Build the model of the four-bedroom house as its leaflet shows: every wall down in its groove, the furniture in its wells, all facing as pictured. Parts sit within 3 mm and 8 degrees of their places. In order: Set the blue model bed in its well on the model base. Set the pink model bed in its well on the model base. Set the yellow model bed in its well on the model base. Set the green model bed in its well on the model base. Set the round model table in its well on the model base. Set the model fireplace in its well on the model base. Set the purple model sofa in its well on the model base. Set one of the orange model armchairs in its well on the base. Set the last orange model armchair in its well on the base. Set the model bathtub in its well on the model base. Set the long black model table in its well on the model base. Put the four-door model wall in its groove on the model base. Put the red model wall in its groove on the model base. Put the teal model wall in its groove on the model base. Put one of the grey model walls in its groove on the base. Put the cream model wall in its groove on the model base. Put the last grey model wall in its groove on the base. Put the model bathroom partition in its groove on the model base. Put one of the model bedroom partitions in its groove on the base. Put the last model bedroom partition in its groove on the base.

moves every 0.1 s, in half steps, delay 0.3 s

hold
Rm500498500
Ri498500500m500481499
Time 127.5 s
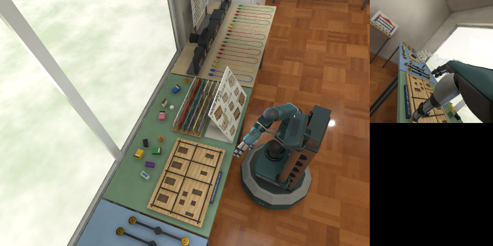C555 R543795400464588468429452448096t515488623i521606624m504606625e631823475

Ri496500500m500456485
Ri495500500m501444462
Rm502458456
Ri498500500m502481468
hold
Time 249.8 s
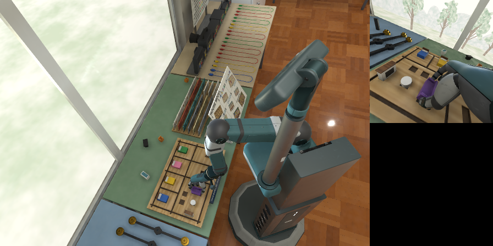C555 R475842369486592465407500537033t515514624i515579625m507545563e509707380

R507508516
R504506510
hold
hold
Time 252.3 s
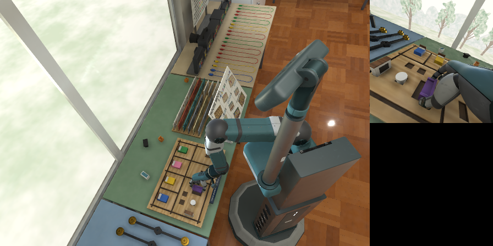C555 R476845373484593465408499539034t515513624i515580626m507544567e508710383

R500500500501498501500
hold
R500500500500500500500
hold
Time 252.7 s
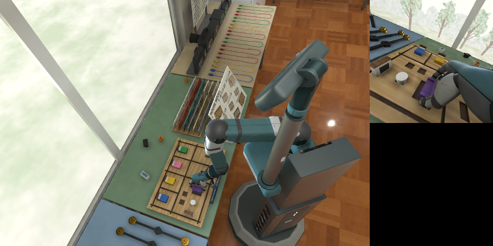C555 R476845372484593465408499539034t515513624i515580626m507544567e508710382

Rt500507499i500494499m500500501
Rt501513499i501488499
Rt501520497i501481497m500500499
Rt502520497i502480497m500500497
hold
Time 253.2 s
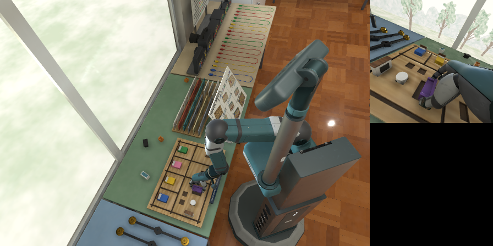C555 R476845372484593466408499538034t515513624i515580626m507544568e508710382

Rm500500497
Rt501520497m500501498
R501498499m500501498
R500490497
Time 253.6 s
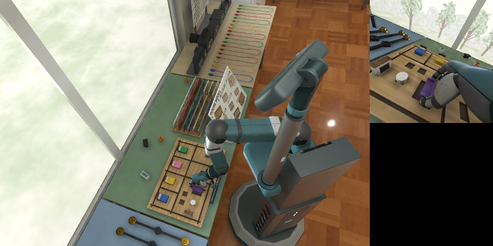C555 R476845372484593466408499538033t515514624i515579625m507544566e508710382

R499484493499500501500
R495486486496500501500
R492494483496500501500
R493498487
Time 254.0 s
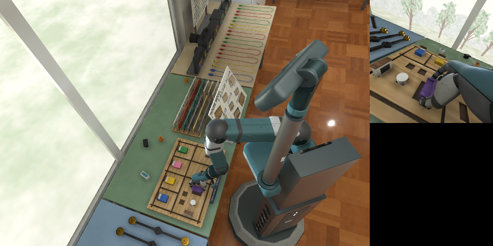C555 R476844372484593465408499538033t515514624i516579625m507545563e508709382

hold
hold
hold
hold
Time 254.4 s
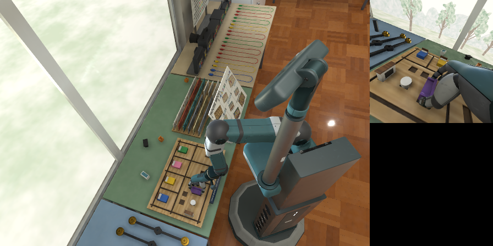C555 R475842369484592464408499538033t515514624i516579625m507545563e509708380

R501502499502500496500
R500506497502498490500
R500506497502498490500
R500504497502498493500
R501504499
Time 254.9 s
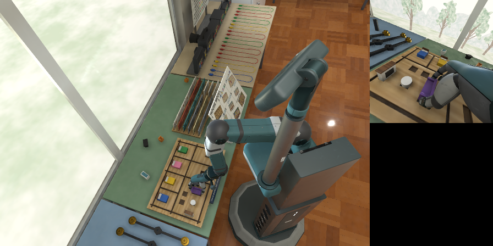C555 R475843369486592464407501538033t515514624i516579625m507545563e509708380

R500506500500500497500
R500508500
R501506501
R500504503
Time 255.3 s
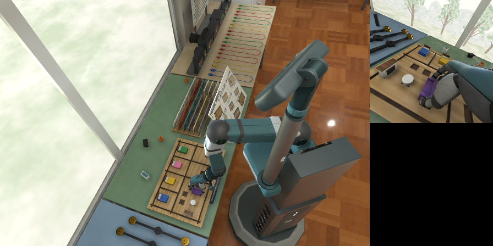C555 R475844368490593464407504537033t515514624i516579625m507545563e509707380

R500502503
R498502504499502501500
R500502506t503520497i501481497
R501504504500500503500
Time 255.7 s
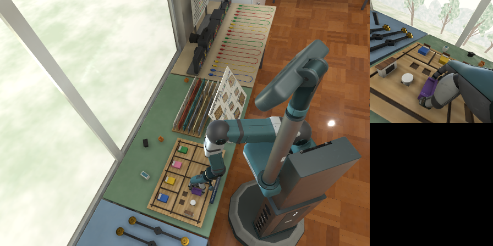C555 R475845369491593465407505537033t515514624i516579625m507545563e509708380

R503506503500500506500
R503506500498500507500
R503506500498500507500
R501506499
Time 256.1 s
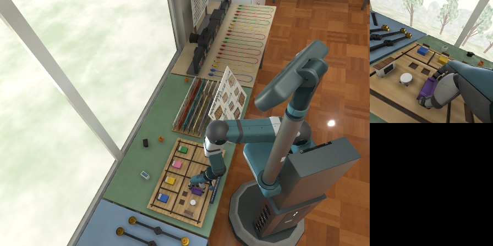C555 R475846369489593464407503538033t516514625i516579625m507545563e509709380

R501504499500500503500
R501504499
hold
hold
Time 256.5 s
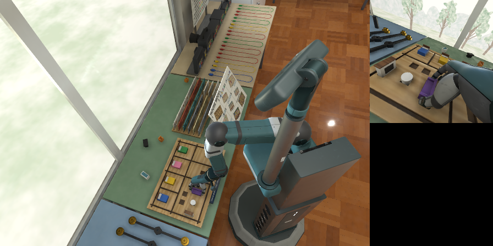C555 R475847369485592464407500538033t516514625i515579625m507545563e508712380

R501502501t501515498i501485498
R501500501t500505500i500495500
Rt500499500i500501500
Rt500497500i500503500
Rt500495500i500504500
Rt500493500i500505500m500499505
Ri500503500m500498507
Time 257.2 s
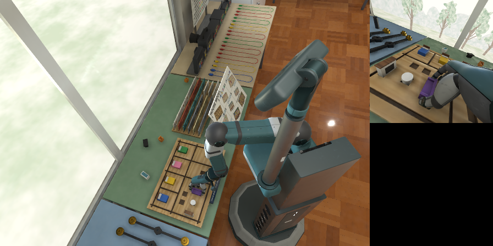C555 R475847369485592464407499538034t515514625i515581626m507545563e508712380

R500496500t499495500i500501500m500498508
R499474501m500500506
R491454508503500500500t499500500m500501504
R472450529507500499500t500502500
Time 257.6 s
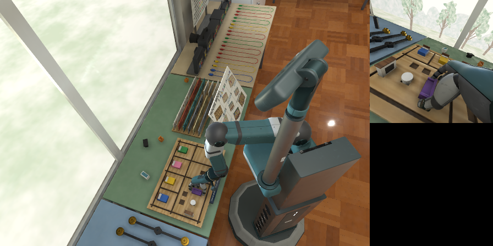C555 R475847369485592464407499538042t516508625i515586626m507543567e508712380

R452460548513500499500
R430470569517498498500m500500501
R417474584520496498500
R416478589521496496500
